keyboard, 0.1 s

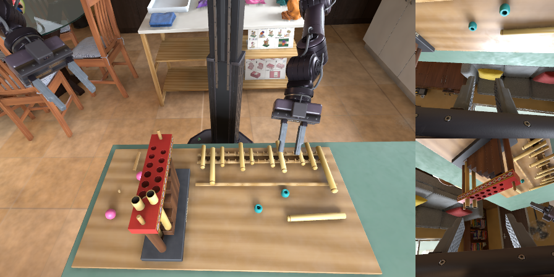R -307 292 390, 62 64 -46, 60 0 80, 64. L 187 460 350, -20 64 -74, 97 4 -23, 29. Base. Camera 662, -4 76 65, 100 5 0

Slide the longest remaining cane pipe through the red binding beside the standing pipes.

L> d22 f11 w15 i1 q1
